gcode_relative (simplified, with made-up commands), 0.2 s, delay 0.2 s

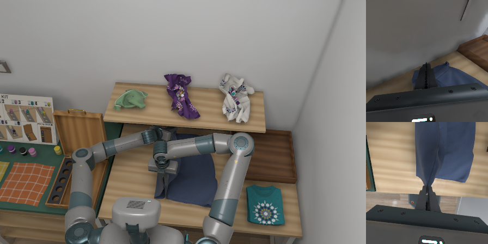R 451 -19 207, 0 0 -100, -9 -100 0, 7. L 858 -21 125, 71 -46 -53, -45 -88 16, 3. Base. Camera -360 -208 1637, 64 7 -76, 10 -99 -1

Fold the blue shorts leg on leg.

T1 G91 G1 X0.0 Y0.0 Z0.0 A0.0 B0.0 C0.0 S5.8
T2 G91 G1 X0.0 Y0.0 Z0.0 A0.0 B0.0 C0.0 S0.0
